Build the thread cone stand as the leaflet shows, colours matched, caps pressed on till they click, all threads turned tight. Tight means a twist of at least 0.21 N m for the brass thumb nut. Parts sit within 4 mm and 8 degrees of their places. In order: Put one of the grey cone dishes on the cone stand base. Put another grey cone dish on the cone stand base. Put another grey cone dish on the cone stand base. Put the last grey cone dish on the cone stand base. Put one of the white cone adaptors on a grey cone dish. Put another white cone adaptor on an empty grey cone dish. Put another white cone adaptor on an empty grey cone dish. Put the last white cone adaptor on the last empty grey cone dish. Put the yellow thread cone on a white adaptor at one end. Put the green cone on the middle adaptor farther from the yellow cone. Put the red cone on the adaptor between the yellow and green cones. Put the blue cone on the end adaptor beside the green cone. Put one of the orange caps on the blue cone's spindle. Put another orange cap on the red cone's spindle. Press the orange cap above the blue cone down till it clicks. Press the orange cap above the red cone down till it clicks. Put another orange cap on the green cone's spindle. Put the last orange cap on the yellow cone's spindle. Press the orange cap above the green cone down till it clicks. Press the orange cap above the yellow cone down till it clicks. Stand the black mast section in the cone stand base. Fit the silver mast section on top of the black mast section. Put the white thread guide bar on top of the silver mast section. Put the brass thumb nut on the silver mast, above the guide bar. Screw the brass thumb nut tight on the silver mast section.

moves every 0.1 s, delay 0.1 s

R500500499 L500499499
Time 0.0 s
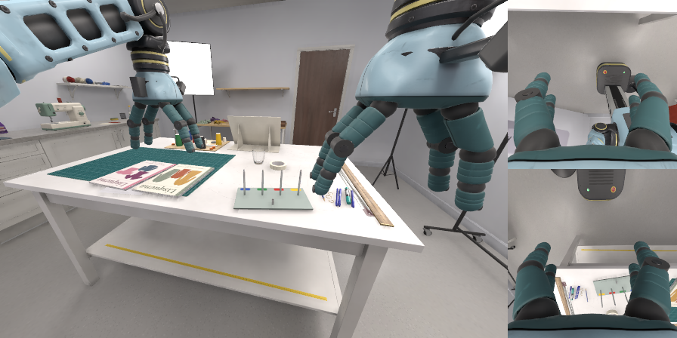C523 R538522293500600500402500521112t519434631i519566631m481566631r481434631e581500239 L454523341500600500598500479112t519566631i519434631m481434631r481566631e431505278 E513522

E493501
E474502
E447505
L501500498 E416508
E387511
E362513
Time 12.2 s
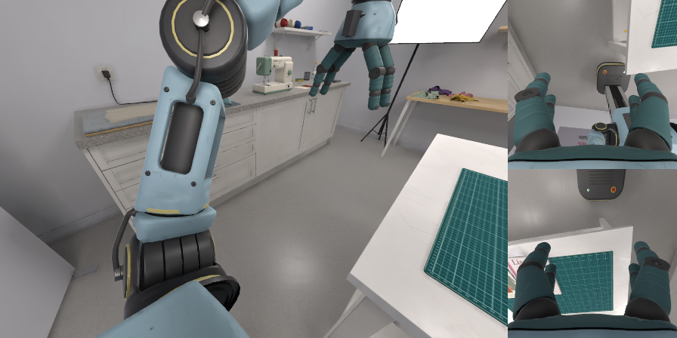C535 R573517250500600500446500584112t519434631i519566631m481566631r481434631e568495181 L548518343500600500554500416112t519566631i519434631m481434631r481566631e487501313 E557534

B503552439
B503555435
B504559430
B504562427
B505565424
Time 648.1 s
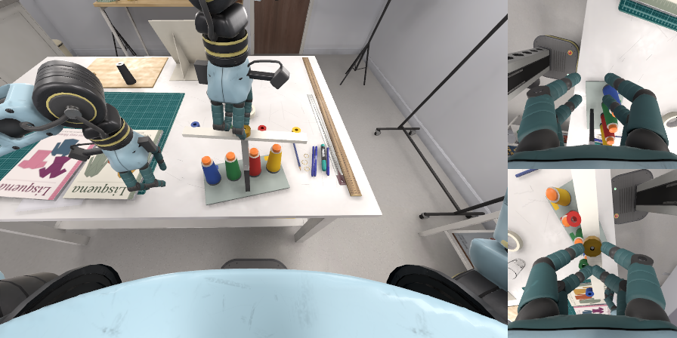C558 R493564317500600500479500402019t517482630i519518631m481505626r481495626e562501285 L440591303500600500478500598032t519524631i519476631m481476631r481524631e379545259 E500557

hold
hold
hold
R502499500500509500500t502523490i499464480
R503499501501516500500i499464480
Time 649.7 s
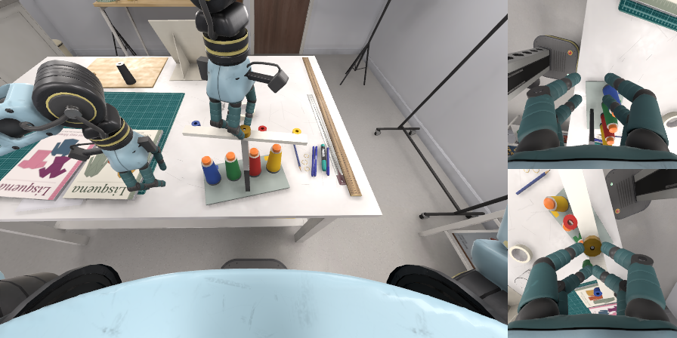C558 R493564317500600500466500406019t518482630i519518631m481505626r481495626e562500284 L440591303500600500478500598032t519524631i519476631m481476631r481524631e379545259 E500557

R501499496500485500500i498464479
R501499496500485500500i498464479
R501499496500485500500i498464479
R501499496500485500500i498464479
R501499496500485500500i498464479
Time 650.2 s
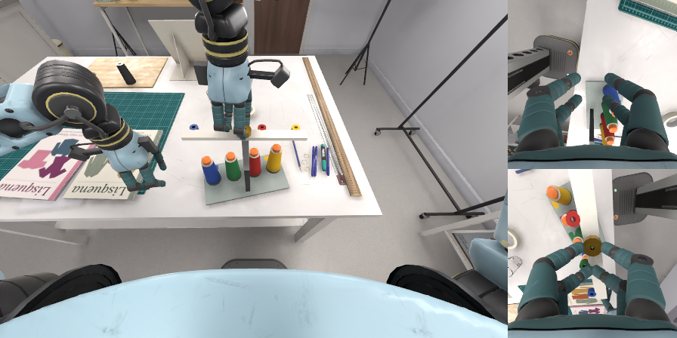C558 R493564316500600500488500401019t519483630i519518631m481505626r481495626e563501285 L440591303500600500478500598032t519524631i519476631m481476631r481524631e379545259 E500557

R501500496500485500500i498464479
R501500496500485500500i498464479
R501499497500487500500i498464479
Ri498464479
Ri498464479
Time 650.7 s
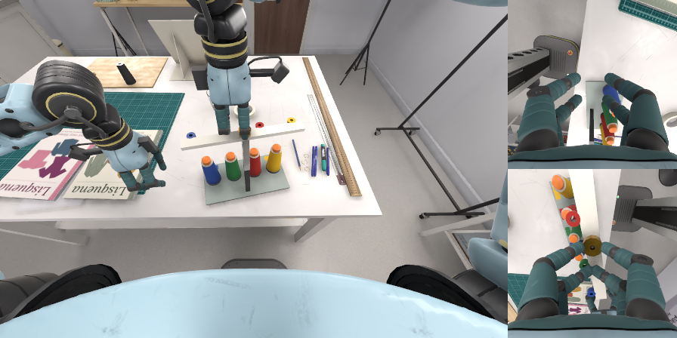C558 R493564315500600500510500401019t519483630i519518631m481505626r481495626e564503286 L440591303500600500478500598032t519524631i519476631m481476631r481524631e379545259 E500557

Ri498464479
Ri498464479
Ri499464479
Rt500518493i499472486m500484491r500515491
Rt500506498i500490496m500495497r500505497
Rt500499500i500501500m500501500r500499500
Rt500497500i500503500m500503500r500497500
Rt500495500i500504500m500505500r500496500
R501500498t500491500i500508500m500515503r500486503
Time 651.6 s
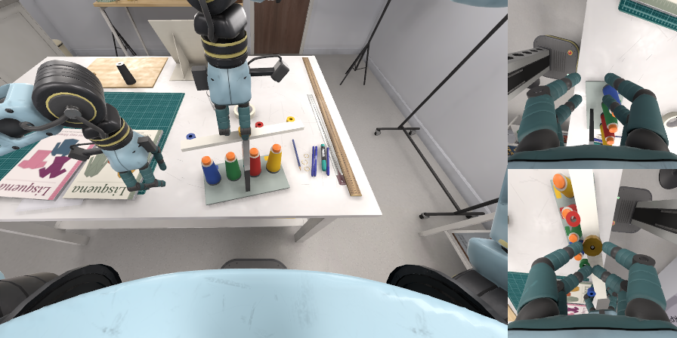C558 R493563315500600500511500401025t519480630i519521631m481507627r481492626e564503286 L440591303500600500478500598032t519524631i519476631m481476631r481524631e379545259 E500557

Ri500506500m500516504r500485504
Rt499497500m500514503r500486503
Ri500501500m500509502r500491502
hold
Rt500500501m500503501r500497501
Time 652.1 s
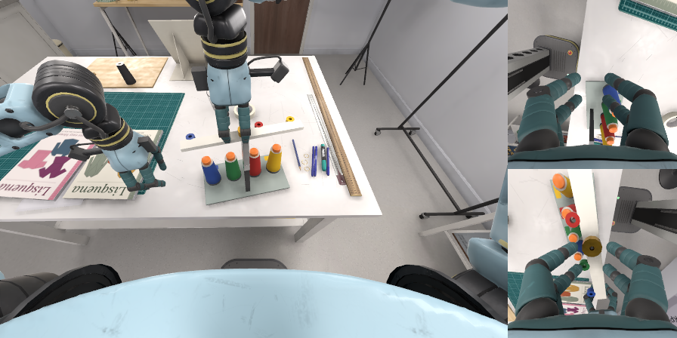C558 R493564315500600500511500401038t518473630i519527631m481525630r481476630e564503286 L440591303500600500478500598032t519524631i519476631m481476631r481524631e379545259 E500557

hold
hold
Rm500501500r500499500
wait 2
R502488499
R506477498
R526475494e521491489
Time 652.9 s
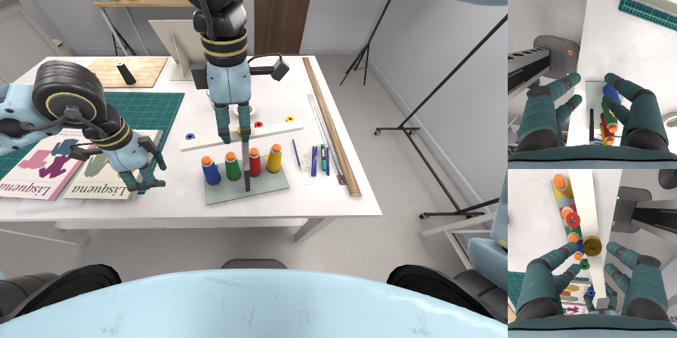C558 R493562315500600500511500401038t519473631i519527631m481527631r481473631e564503286 L440591303500600500478500598032t519524631i519476631m481476631r481524631e379545259 E500557

R548482490e543491484
R568490487
R578496485
R582499485
R582500485
